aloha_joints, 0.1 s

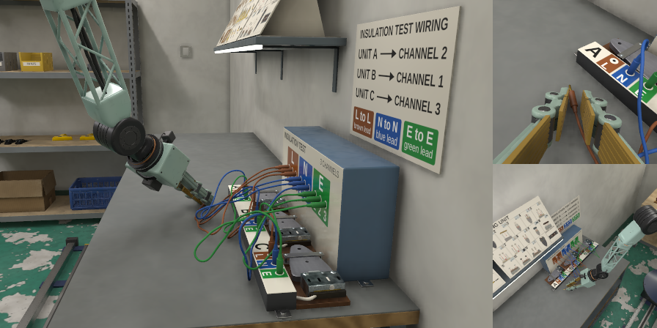R joints -57 62 95 -160 28 -10, 662 873 27, 55 54 -64, 71 -71 0, 21. Torso joints 157. Base. Camera 618 -262 404, 14 96 -24, 99 -14 1
[-0.995, 1.074, 1.657, -2.789, 0.484, -0.178, 0.12, 0.157, 0.000, 0.000, 0.000]

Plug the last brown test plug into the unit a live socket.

[-0.995, 1.076, 1.654, -2.789, 0.483, -0.178, 0.00, 0.157, 0.000, 0.000, 0.000]
